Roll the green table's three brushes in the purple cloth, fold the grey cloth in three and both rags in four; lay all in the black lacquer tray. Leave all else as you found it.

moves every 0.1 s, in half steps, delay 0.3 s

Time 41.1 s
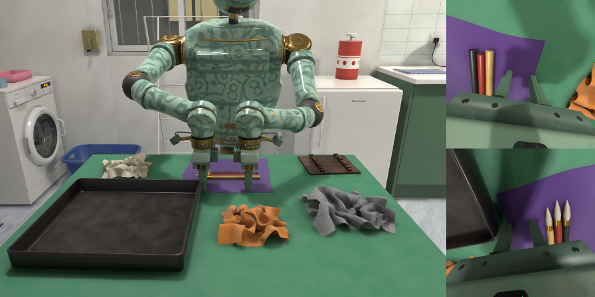C521 R482616479500600499504501600034e427549525 L516617478500600500496500400035e568573526

R500504502
R500504502502500500497 L500502500500500500500
R501504504502500500490 L500502502
R501504504500500500497 L500502502500500500496
R499504504500500500505 L501502504
R499502504 L501502504502500500496
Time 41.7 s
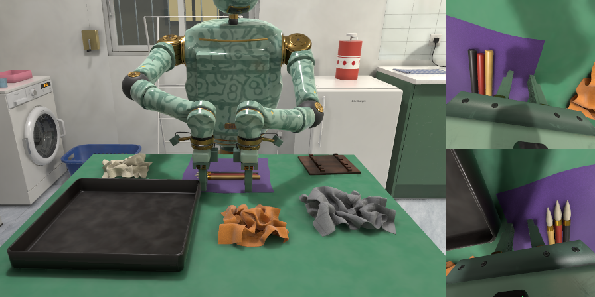C521 R482616479500600499505501600029e427549524 L516617478500600500496500400031e568573526

R499502504502500502496 L501502504
R499502506502500502492 L501502506500500500495
R499504508 L501502508
R499504508500500500490 L501502508502500500496
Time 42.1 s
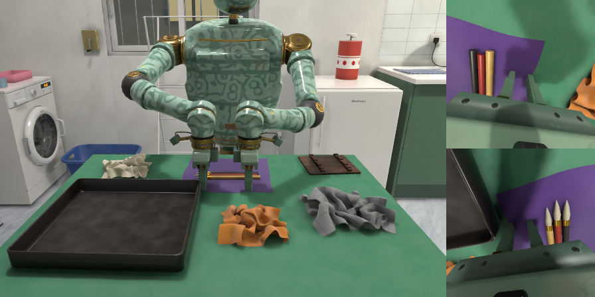C521 R482616479500600499505501600027e426549525 L516617478500600500496500400024e568573526

R499504508 L499502508
R499502508 L499502508500500500495
R499504508502500500492
R499504508502500500491 L501502506502500500497
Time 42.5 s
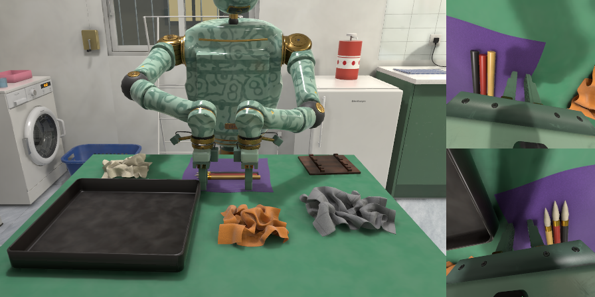C521 R482616480500600499505501600028e426549525 L516617479500600500496500400016e569573526

R499504508 L501502508502500500500
R499504506502500502495 L501502508500500500497
R499504506
R499504506 L501502504502500500507
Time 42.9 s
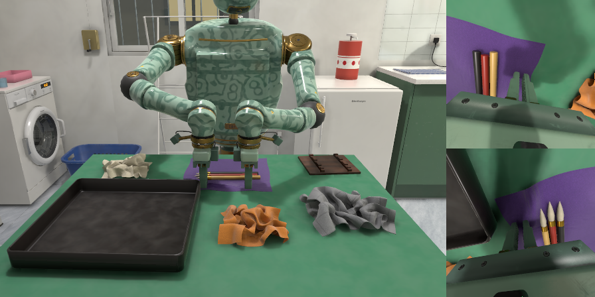C521 R482616481500600499505501600012e425549525 L516617480500600500496500400007e569574526

L501502504
hold
R499504504500500500500
R499504504500500500495 L500502502500500500495
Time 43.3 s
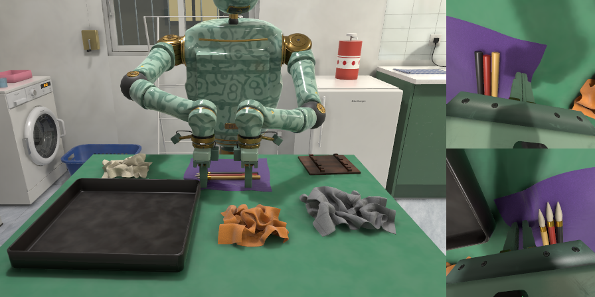C521 R482616481500600500505500600010e425549525 L516617481500600500496500400001e570574527

hold
hold
hold
hold
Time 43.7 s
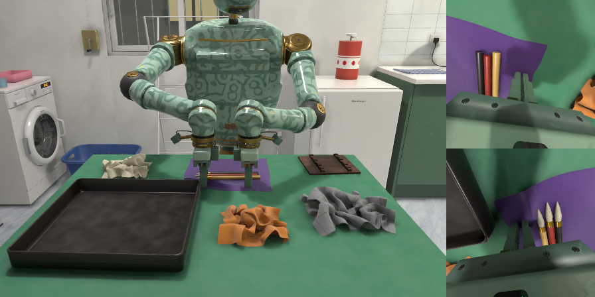C521 R482616482500600499505501600008e425549525 L516617481500600500496500400000e570574527

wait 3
L500496502
L500490502
L500486500
L500484500500500500516
L500488500
L498492500500500500527
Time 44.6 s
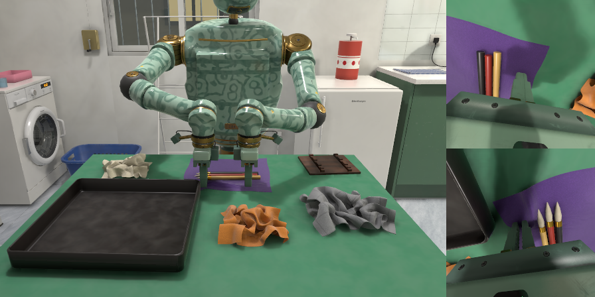C521 R482616482500600499505501600008e425549525 L516616481500600500496500400000e570574526

L494494499
L491494497500500500516
L492494499
L494496501
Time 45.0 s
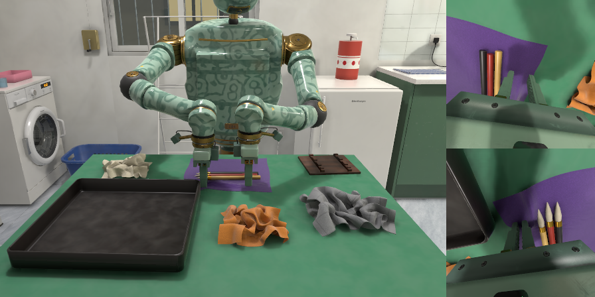C521 R482616482500600499505501600008e425549525 L516614481500600500496500400032e571573526

L496498501
hold
hold
hold
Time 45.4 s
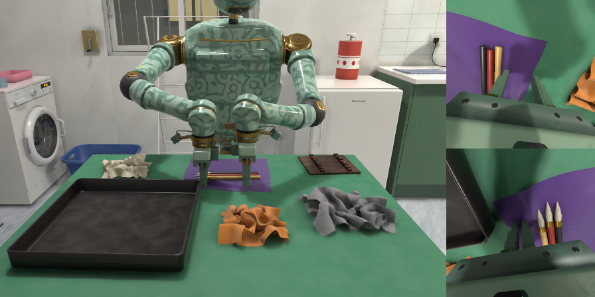C521 R482616482500600499505501600008e425549525 L514613481500600500496500400048e569572525

L500506502
L500512502500500500497
L500516502
L500518502500500500497
L500514502
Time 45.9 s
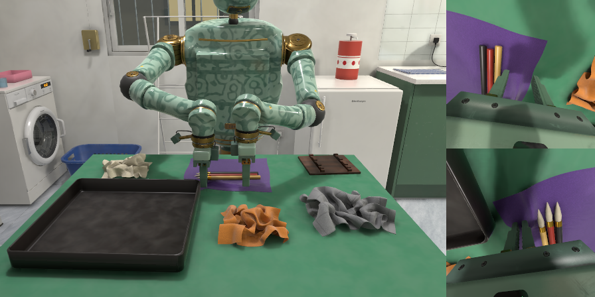C521 R482616482500600499505501600008e425549525 L514613481500600500496500400048e569572525

L500510502
hold
hold
hold
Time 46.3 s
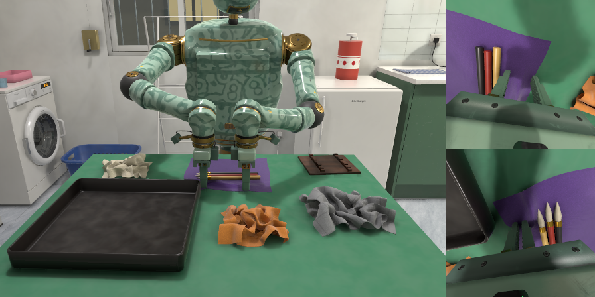C521 R482616482500600499505501600008e425549525 L514617481500600500496500400044e569574526

L500504502500500500495
hold
hold
hold
L500504502502500500494
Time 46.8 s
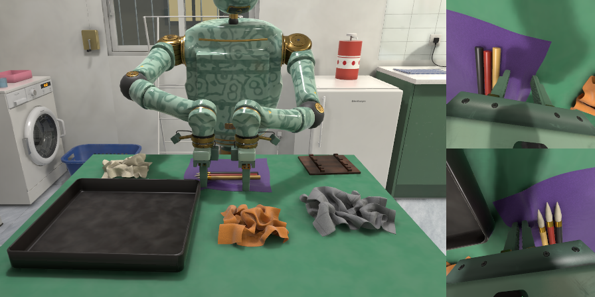C521 R482616482500600499505501600008e425549525 L514617481500600499496499400039e569574526

hold
L499504504
hold
L501504504500500500495
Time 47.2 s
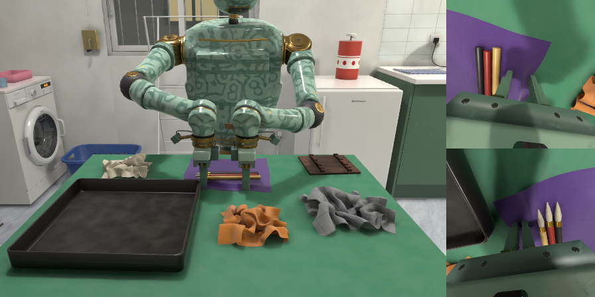C521 R482616482500600499505501600008e425549525 L514617481500600500496500400034e569574526

hold
L501504504
hold
L501504504502500500495
L501504506
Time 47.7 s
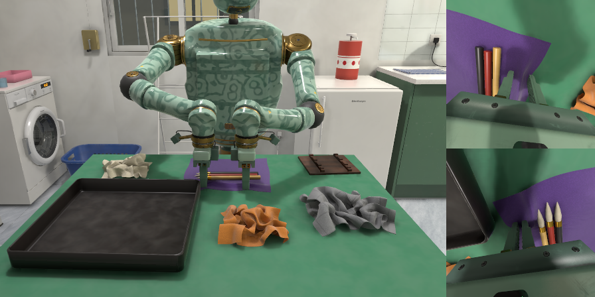C521 R482616482500600499505501600008e425549525 L514617481500600499496499400029e569574526

hold
hold
L501504504502500500494
hold
L501504504
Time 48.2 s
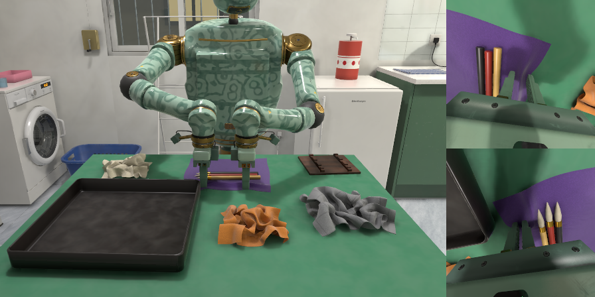C521 R482616482500600499505501600008e425549525 L514617481500600499496499400025e569574526

L501504506500500500495
hold
hold
L499504504502500500495
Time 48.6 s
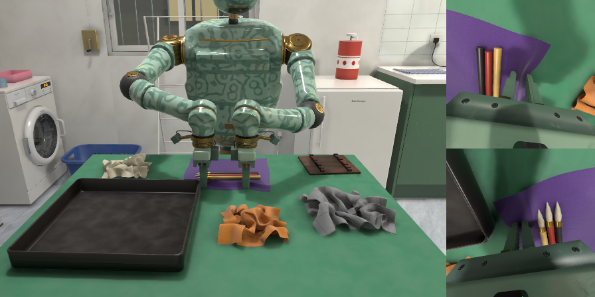C521 R482616482500600499505501600008e425549525 L514617481500600500496500400019e569574526

hold
L501504504
L501504506502500500497
L501504506502500500497
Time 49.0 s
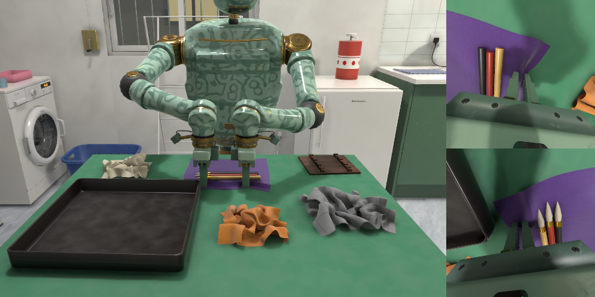C521 R482616482500600499505501600008e425549525 L514617482500600499496499400010e569574527

hold
L501504504500500500495
hold
hold
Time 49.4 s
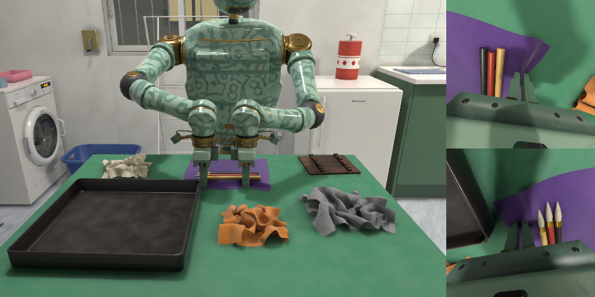C521 R482616482500600499505501600008e425549525 L514617482500600500496500400006e569574527

hold
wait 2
R499498504498500500500 L501498504500500500500
R499492506496500501500 L501492506496500501500
R499484506494500501500 L501484506492500501500e507506505
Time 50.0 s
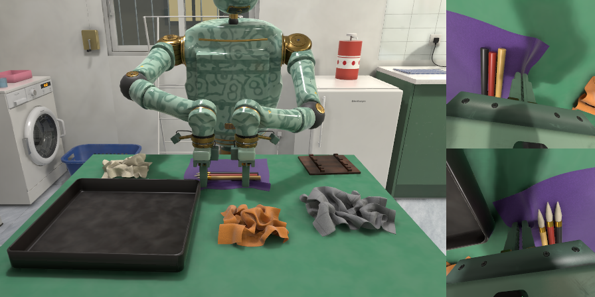C521 R482616482500600499505501600008e425549525 L514617482500600499496499400002e569574527

R499482508492500501500 L501480506492500499500
R499480508490500500500 L501482506490500500500
R499484508488500500500 L501484506488500500500
R502486510486500500500 L499486508486500500500
